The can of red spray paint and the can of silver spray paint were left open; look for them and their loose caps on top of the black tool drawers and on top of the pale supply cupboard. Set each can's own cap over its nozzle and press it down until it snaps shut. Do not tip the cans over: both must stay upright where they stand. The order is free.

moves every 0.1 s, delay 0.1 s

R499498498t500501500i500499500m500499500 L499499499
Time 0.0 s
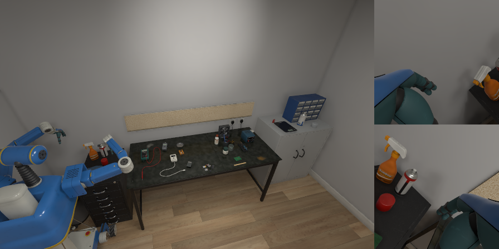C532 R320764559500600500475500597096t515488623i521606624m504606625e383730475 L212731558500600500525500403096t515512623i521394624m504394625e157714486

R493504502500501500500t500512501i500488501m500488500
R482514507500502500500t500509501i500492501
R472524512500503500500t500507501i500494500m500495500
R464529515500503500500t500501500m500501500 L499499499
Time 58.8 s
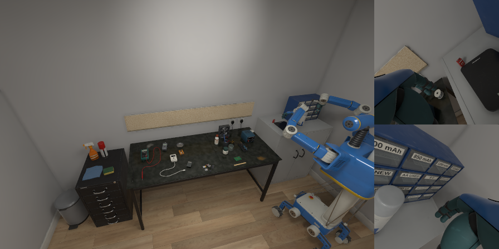C532 R863719664500600500573500568086t515496625i521597626m504597626e913684600 L770731637500600500540500408096t515512623i521394624m504394625e728714557

hold
hold
hold
hold
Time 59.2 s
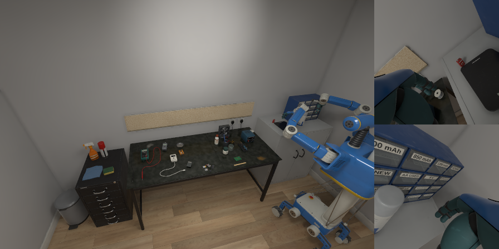C532 R863719664500600500573500568086t515496625i521597626m504597626e913684600 L770731637500600500540500408096t515512623i521394624m504394625e728714557

hold
hold
hold
hold
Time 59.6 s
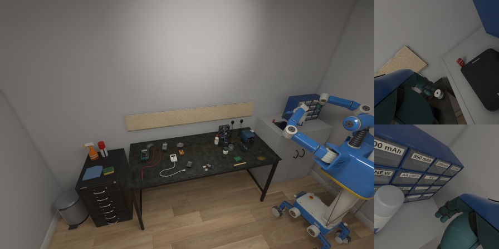C532 R863719664500600500573500568086t515496625i521597626m504597626e912684600 L770731637500600500540500408096t515512623i521394624m504394625e728714557

done
